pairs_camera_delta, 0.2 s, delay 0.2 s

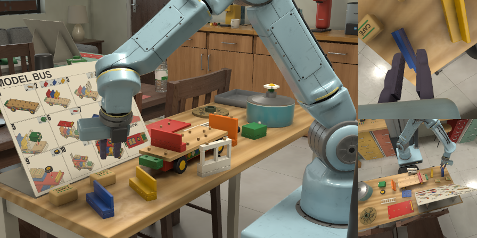R -144 73 1043, -12 81 57, 94 -9 33, 18. Camera 485, 0 -96 -28

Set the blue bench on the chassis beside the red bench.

position x=-10 y=+33 z=+7 rotation rx=+0.1 ry=-10.3 rz=-2.9 grip=+31
